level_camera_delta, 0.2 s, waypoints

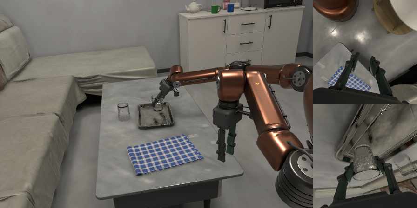R -43 723 1534, -48 82 32, -55 0 -84, 72. L 208 571 757, 0 100 0, -72 0 -70, 42. Camera 786, -3 43 90, 100 7 0

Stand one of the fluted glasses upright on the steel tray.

R500506500500500500486 L500500500
